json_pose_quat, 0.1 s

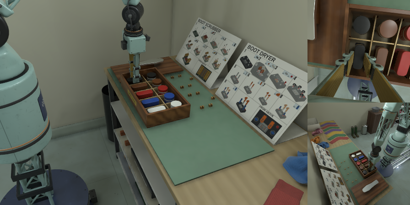R 601 114 879, 1 7 -100, -1 -100 -7, 33. Base. Camera 229 -1028 1525, 32 76 -56, 92 -39 0
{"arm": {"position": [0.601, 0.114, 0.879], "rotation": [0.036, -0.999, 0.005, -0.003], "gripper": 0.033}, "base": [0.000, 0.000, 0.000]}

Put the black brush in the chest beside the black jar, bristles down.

{"arm": {"gripper": 0.043}}
